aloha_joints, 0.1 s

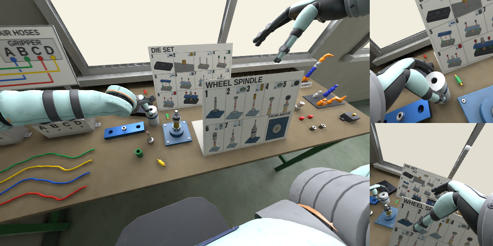R joints 127 119 -77 125 -95 88 -142, 378 -313 385, 12 46 -88, 97 -26 0, 81, tips 13 -10 103, 18 89 104, 3 90 105. L joints 98 42 -90 103 66 -64 131, 549 -25 96, 3 -42 -91, -100 -8 0, 65, tips 13 0 104, 20 -78 105, 5 -78 105. Torso joints 225. Base. Head -19 44. Camera 146 -28 492, 57 -23 -79, -32 -95 5
[1.709, 0.735, -1.567, 1.793, 1.152, -1.115, 2.284, 0.80, 0.013, 0.000, 0.104, 0.020, -0.078, 0.105, 0.005, -0.078, 0.105, 2.222, 2.074, -1.351, 2.183, -1.666, 1.543, -2.486, 1.00, 0.013, -0.010, 0.103, 0.018, 0.089, 0.104, 0.003, 0.090, 0.105, 0.225, 0.000, 0.000, 0.000, -0.330, 0.764]

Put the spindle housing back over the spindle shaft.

[1.682, 0.726, -1.568, 1.793, 1.108, -1.116, 2.315, 0.59, 0.013, -0.011, 0.104, 0.020, -0.067, 0.105, 0.005, -0.068, 0.105, 2.222, 2.075, -1.351, 2.183, -1.666, 1.543, -2.486, 1.00, 0.013, -0.010, 0.103, 0.018, 0.089, 0.104, 0.003, 0.090, 0.105, 0.225, 0.000, 0.000, 0.000, -0.329, 0.764]
